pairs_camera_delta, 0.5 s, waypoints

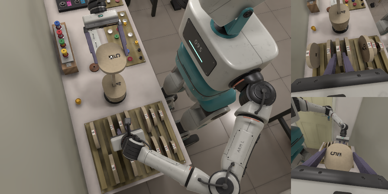R -134 -156 849, 25 96 14, -94 28 -20, 110. L -103 153 994, -24 -10 97, 94 -28 21, 26. Base. Camera 1057, 8 -39 -92

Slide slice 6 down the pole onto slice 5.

R: position x=-7 y=+32 z=+73 rotation rx=+0.1 ry=+0.0 rz=+0.0 grip=-5 | L: position x=-5 y=-2 z=+18 grip=-13 | base forward=+0 left=+0 turn_left=+0.0
